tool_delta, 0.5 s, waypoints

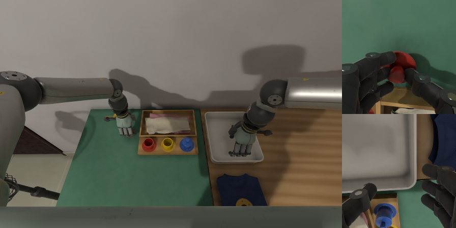R 275 625 282, -1 100 0, 1 0 -100, 59, tips 0 -39 145, 23 38 147, 0 38 146, -23 37 146. L -230 749 418, 0 100 -5, -2 5 100, 15, tips 0 15 144, 23 -13 146, 0 -18 147, -23 -13 146. Base. Camera 798, 0 82 58, 100 0 0

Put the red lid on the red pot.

R500500500500500500501t500500500i500500500m500500500r500500500 L432450452500500500485t500496499i500501500m500506498r500501500
